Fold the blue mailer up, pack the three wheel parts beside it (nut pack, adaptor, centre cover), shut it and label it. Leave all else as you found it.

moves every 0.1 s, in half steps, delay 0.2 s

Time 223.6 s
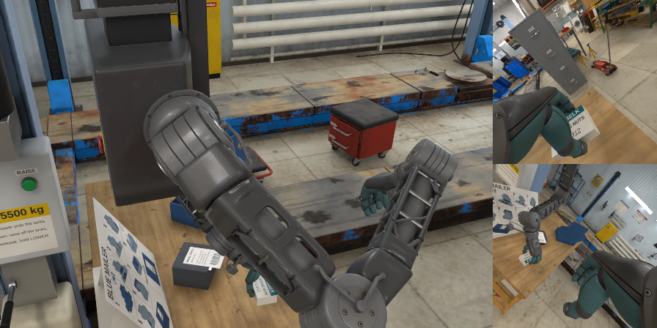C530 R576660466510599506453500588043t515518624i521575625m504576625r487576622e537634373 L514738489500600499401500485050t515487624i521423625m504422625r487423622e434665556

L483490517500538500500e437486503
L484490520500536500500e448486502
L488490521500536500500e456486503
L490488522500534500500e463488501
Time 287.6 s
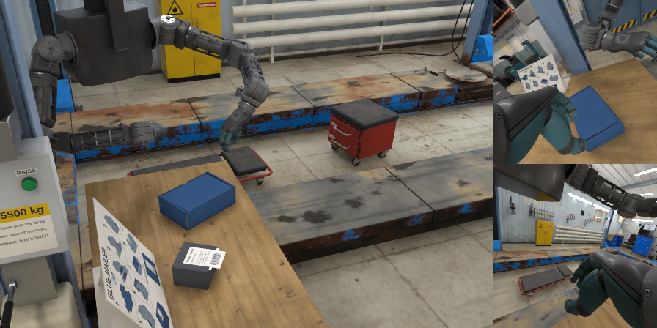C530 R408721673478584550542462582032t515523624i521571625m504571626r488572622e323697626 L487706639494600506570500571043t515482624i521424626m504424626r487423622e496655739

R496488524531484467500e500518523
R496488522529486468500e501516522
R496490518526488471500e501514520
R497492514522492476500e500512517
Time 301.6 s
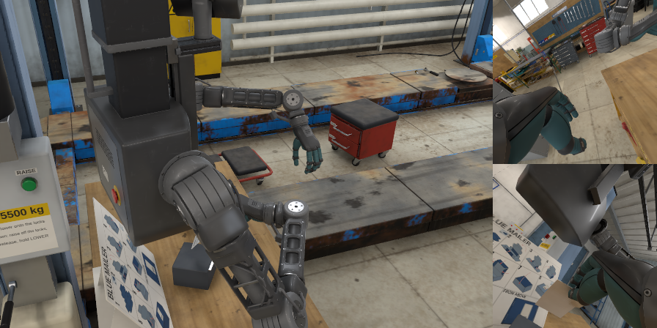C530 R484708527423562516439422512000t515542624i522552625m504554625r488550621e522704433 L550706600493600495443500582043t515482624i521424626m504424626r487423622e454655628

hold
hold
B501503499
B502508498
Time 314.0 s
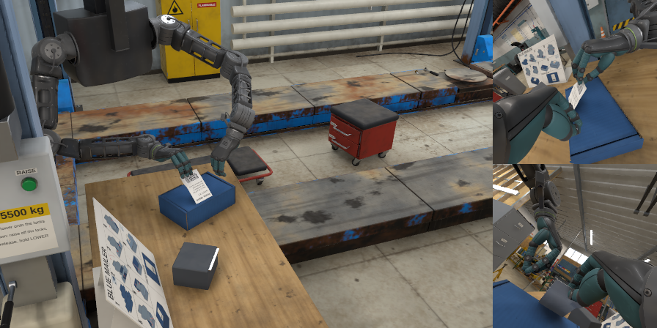C530 R450727619558561446545421459000t516541624i522552625m505552624r488547621e322704635 L476729628493599508549496587000t514456623i522447626m504449624r487449622e490663731

R484528515495500496500 L483500477505448498500
R486528514497500497500 L485500477507448498500
R489530513497500497500 L485500477507446498500e497482478
R490530511495500496500 L486500476507446498500e493486472
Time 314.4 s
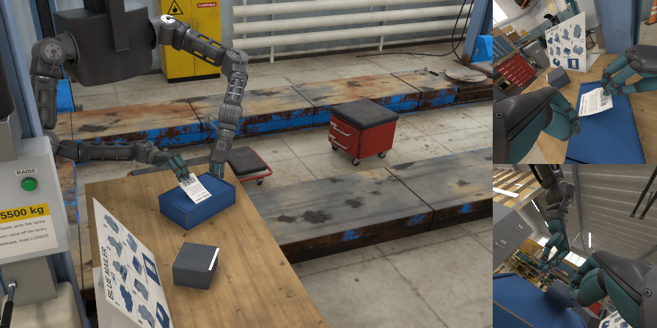C530 R447733622560558444543418462000t516541624i522552625m505552624r488547621e320706637 L473729623491599510511491599000t514456623i522447626m504449624r487449622e490661730

R491530507495500496500 L489500477507450498500
R494520504 L492500486504468499500
L498500495501488498500
hold
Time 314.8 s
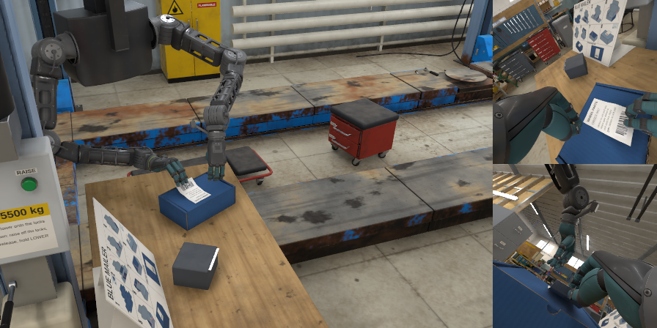C530 R445739623561554443541416464000t516541624i522552625m505552624r488547621e320706639 L470729619488599511478486597000t514456623i522447626m504449624r487449622e489659724

hold
L477514481
L456526463
L451530459
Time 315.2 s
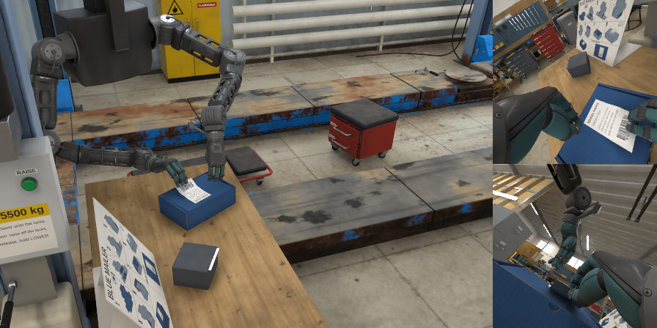C530 R445739623561554443541416464000t516541624i522551625m505552624r488547621e320706639 L469730617489599511477487596000t514456623i522447626m504449624r487449622e487660723

L462530469
L473530480500500500500
L480528486
L488526493
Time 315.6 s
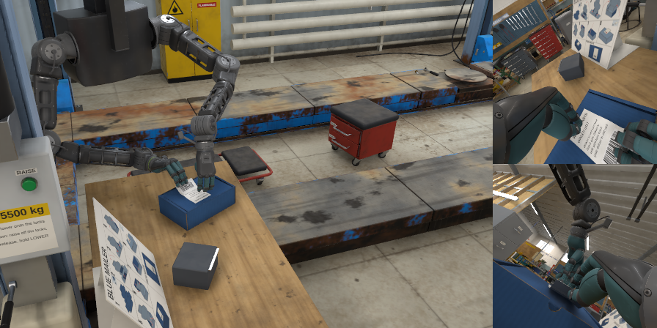C530 R445739623561555443541416464000t516541624i522552625m505552624r488547621e320706639 L460737610488599511477486596000t514456623i522447626m504449624r487449622e481664714

L496524499
L499514502
Rt500508498i499494498m500497499
R500498500t500503499i500498499m500499499
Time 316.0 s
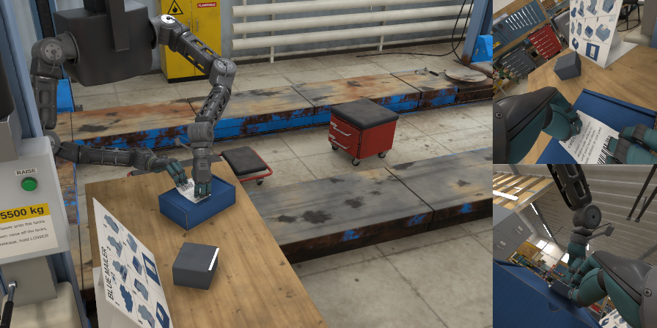C530 R445739623561555443541416464000t516541624i522552625m505552624r488547621e320706639 L458741609488599511477487596000t514457623i522449625m504449624r487449622e479666713

R503496499t500499500i500501500m500501500r500501500
R503494499t500497500i500503500m500503500r500504500
R503494499t500495500i500505500m500505500r500506500 Lt500498499
R503496499t500488500i500513500m500511501r500518500
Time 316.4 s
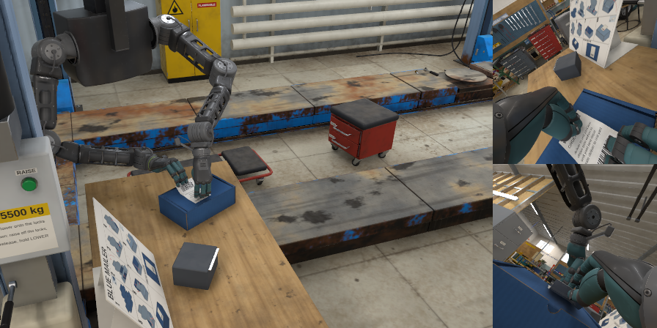C530 R445738623561555443541416464000t516540624i522553625m505554624r488548621e320706639 L458741609488599511477487596000t514457623i522449625m504449624r487449622e479667713

R503496499t499486500i500511500r500516501
R503494499t499487500i499508500r500512500
R500494500t499491500m500503501r500504500 Lt500498499
R488490510e489496494 Li500499500
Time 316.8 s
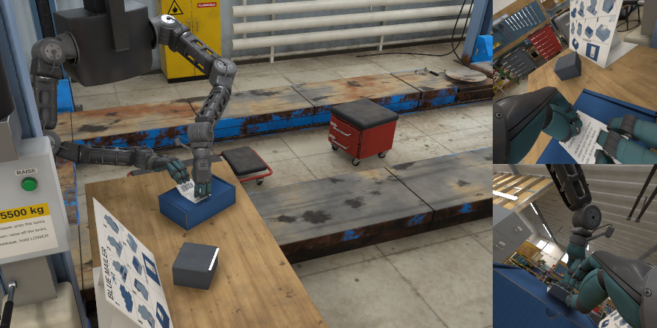C530 R446737623561555443541416464023t515526624i522565625m505564625r488565622e321706639 L458741609488599511477487596000t514457623i522449625m504449624r487449622e479667713

R475488521
R469490531t499500500 L499506502
R465498538504500501500t499502500
R461510548507504505500t500503501 Lt500498499i500499500
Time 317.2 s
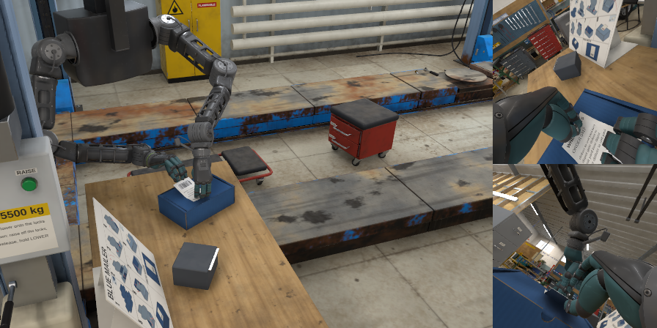C530 R442735626561555443541416464029t515521624i521565625m505565625r488566621e317706638 L458741609488599511477487596000t514457623i522449625m504449624r487449622e479667713

R460526551510506508500t500505501i500499501m499499500r500499500
R476544536508504507500t501505500i500499500
R493558514505504504500m500498500r500497500e510508514
R502562501t501507498i500497499m500497499r500494500
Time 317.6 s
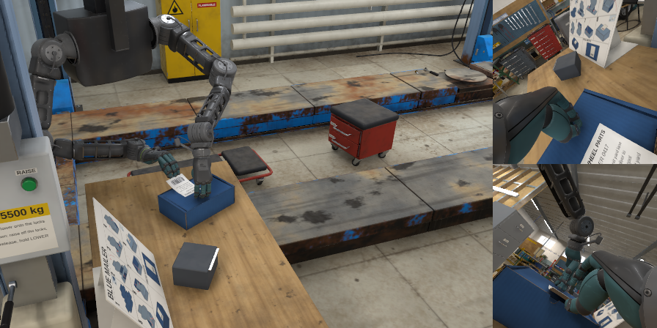C530 R434740635557560445544420458023t515526625i521565626m504565625r488565621e312708644 L458741609488599511477487596000t514457623i522448625m504449624r487449622e479667713

R505558498t501508498i500496499m500497499
R509542493t501510498i500494499m500496499r500495500
R511528487i500495499r500501500
R510508491t500506498i500496499m500496499
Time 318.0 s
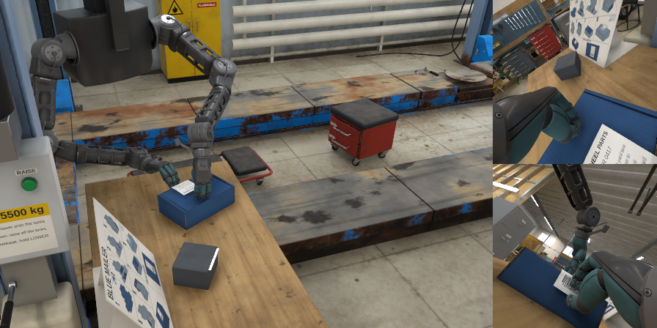C530 R435752635556561444543421457011t516535623i521561624m504561625r488559621e317709646 L458741609488599511477487596000t514457623i522448625m504449624r487449622e479667713

R503502497t500506498i500496499r500503500
Rt500504499
Rt500501500i500499500m500501500
Rt499490503i500506502m500506502
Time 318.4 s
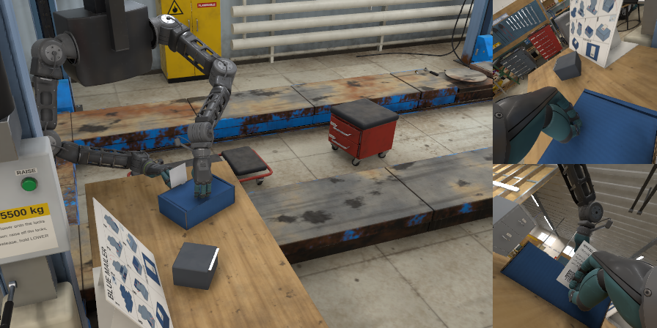C530 R436753634556561444543421457000t516542621i521555623m504557623r488562621e318709646 L458741609488599511477487596000t514457623i522448625m504449624r487449622e479667713

Rt499490503m500507503
Rm500508503
Rm500508503
Rt500499501
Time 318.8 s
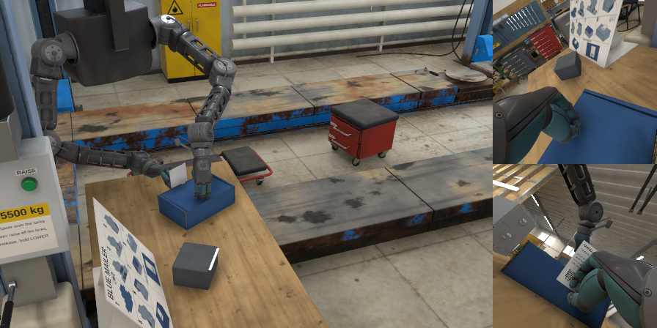C530 R436753634556561444543421457011t515533624i521561625m504558624r488562621e318709646 L458741609488599511477487596000t514457623i522448625m504449624r487449622e479667713

R504498495m500508503 L499498504
R507498492m500508503 L499484502e506486500
R509500493 L502472501500498500500t500499500i500501500
L502470501500492500500t500502501i500499501m500498501r500497500
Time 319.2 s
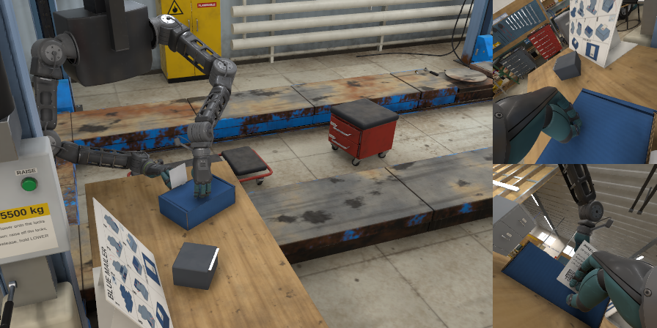C530 R437753633556561444543421457016t515532625i521561625m504565627r488562621e318709646 L458740609488599511477486596000t514457622i522447625m504449624r487449622e479666713

Rm500501500 L499476504500488500500t500509501i501493501m500493501r500492500
Rm500499500 L496474505500486500500t500511501i501492500m500492501
Rm500497499 L498474506500486500500t500511501i499491500m500491501r500492500
Rm500496498 L495474509500488500500m500494500r500494500
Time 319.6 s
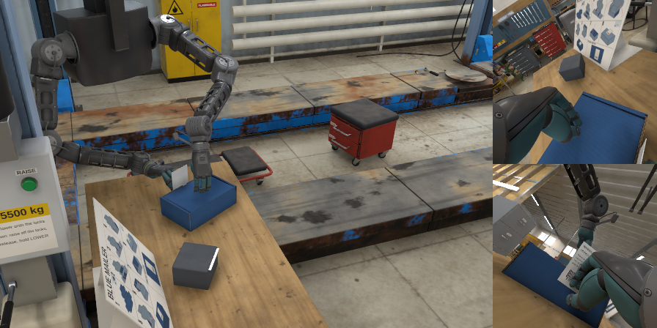C530 R437753633556561444544421457017t515532625i521561625m504566627r488562621e319709646 L458734610488599510470487594005t514463623i523442626m504444625r487443622e481663714

Rm500496498 L491474512500488500500t500506500i499494500m500493500r500493500
Rm500498499 L491472512500486500500
L493470514500486500500t501505500i500495500m500494500r500494500
L490470516501484498500i499497500e509484503
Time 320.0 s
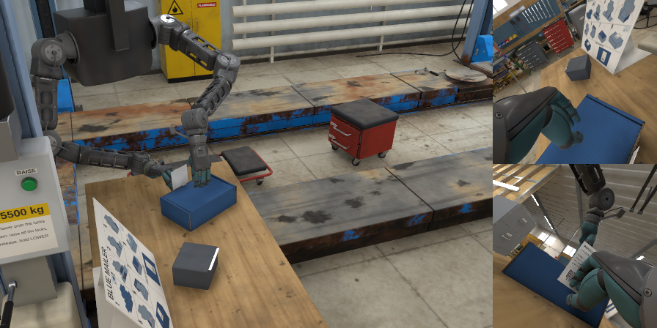C530 R437753633556561445544421457014t515532625i521561625m504562625r488562621e319709645 L456728612487599508460487591021t514471624i522435626m504435625r487435622e483662716

L482468521498478493500t501505501i499495500m500495500r500495500
L468464529497466486500
L458466538494462483500t500504500i500496499m500496500r500496500
L453474542492464482500t500503500r500497500
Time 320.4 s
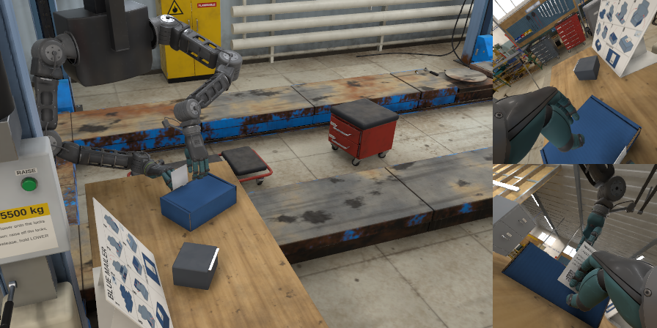C530 R437753633556561445544421457014t515532625i521561625m504562625r488562621e318709645 L453721617491599505444491582031t515476625i521430626m504430625r487430622e485659717

L451488546494474487500
L449498547498488493500i500499500e494504493
L458504540
L478504520
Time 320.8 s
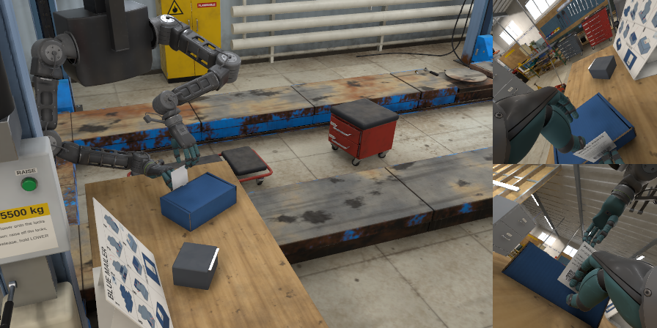C530 R437753633556561445544421457014t515532625i521561625m504562625r488562621e318709645 L442717626500600499429501570036t515479625i521428625m504428625r487427622e483660715

L493502506502500501500
L500500500
hold
L501508496503498499500t500497499m500501499r500502500
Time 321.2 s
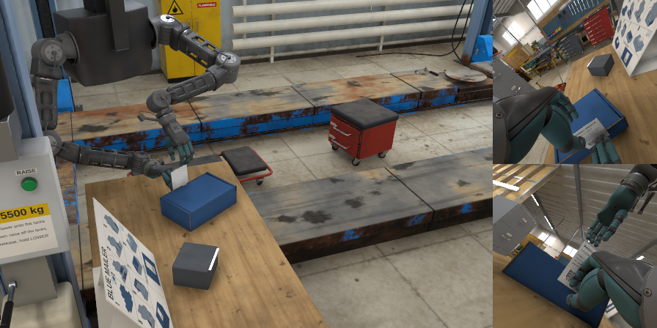C530 R437753633556561444544421457014t515532625i521561625m504562625r488562621e319709645 L440717629500600499429501570037t515479625i521427625m504428625r487427622e483661715

L499522491503492497500t501492499i500502500m500502500
L498534489503490497500t500498500i500500501m500501500
L498538493503494497500t500495499i500502500m500501500
L501532498t500503500
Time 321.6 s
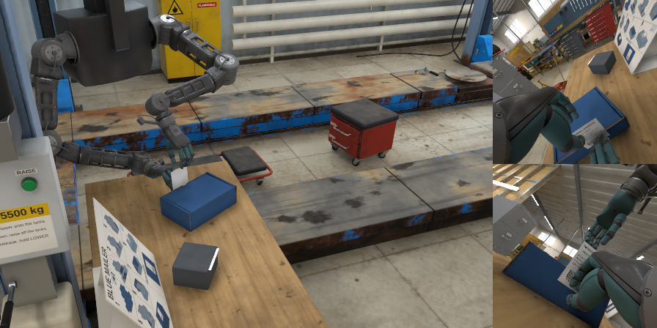C530 R437753633556561444544421457014t515532625i521561625m504562625r488562621e319709645 L440722628501600501425500567031t515474624i521428625m504429625r487429622e480663713

L499518502
L500504500
hold
Lt500497500i500504500m500504500r500505500
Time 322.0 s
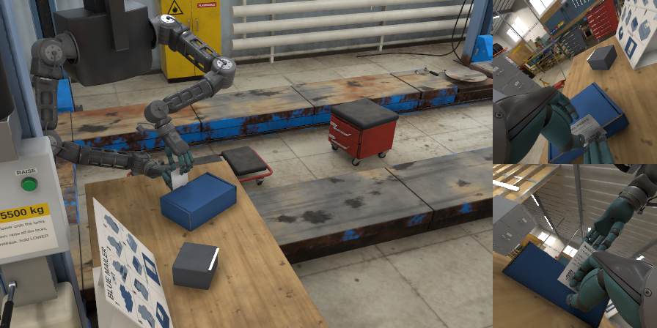C530 R437753633556561445544421457014t515532625i521561625m504562625r488562621e319709645 L440726627502600502425500566032t515477624i521429625m504429625r487429622e479665712

hold
Li500504500m500504500r500505500
Lt500497500i500504500m500504500r500505500
Li500504500m500504500r500505500
Li500504500m500504500r500506500
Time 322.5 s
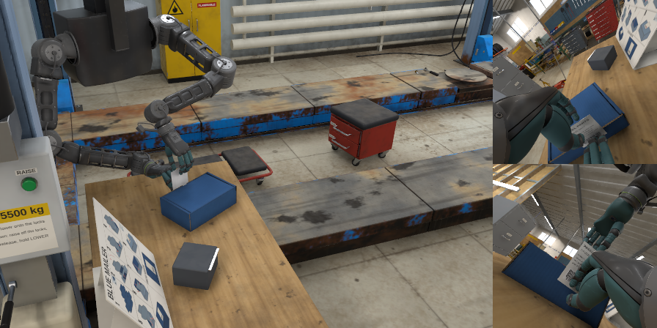C530 R437753633556561445544421457014t515532625i521561625m504562625r488562621e318709645 L440726627502600502425500566025t515474624i521433625m504433625r487434622e479665712

Lt500497500i500504500m500504500r500506500
Li500504500m500504500r500506500
Lt500497500i500504500m500504500r500506500
Lt499497500i500504500m500504500r500506500
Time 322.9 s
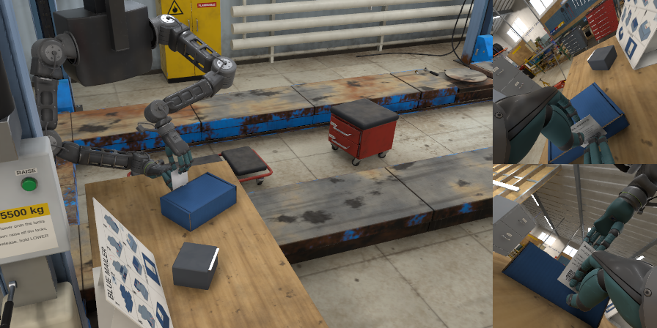C530 R437753633556561444544421457014t515532625i521561625m504562625r488562621e318709645 L440726627502600502425500566018t516471624i521438625m504438625r487441622e479665712

Lt499497500i500504500m500504500r500506500
Lt500497500i500504500m500504500
Lt500497500i500505500m500504500
Lt500496500i500505500m500504500
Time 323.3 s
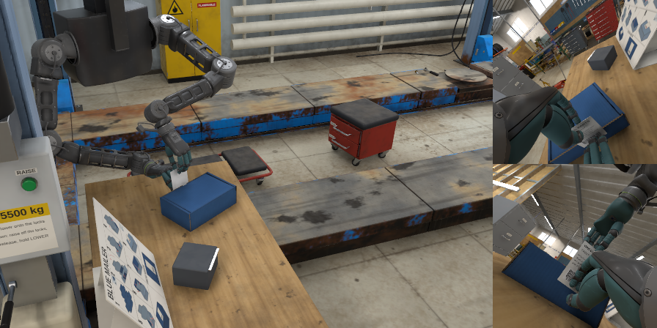C530 R437753633556561444544421457014t515532625i521561625m504562625r488562621e318709645 L440726627502600502425500566009t515468624i521443625m504443625r487448622e479665712

Li500505500m500504500
Lt500496500m500503500
Lt500496500m500502500
hold
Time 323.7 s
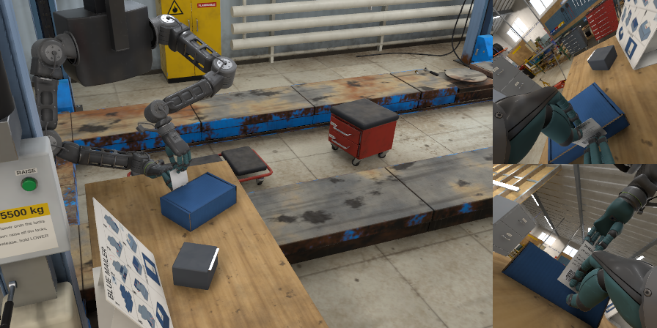C530 R437753633556561444544421457014t515532625i521561625m504562625r488562621e318709645 L440726627502600502425500566001t515464624i521448626m504448625r487450622e479665712

Lt500497499i500504499r500504500
Lt501492497i500507497m500503498
Lt501487495i499510496m500504498
hold
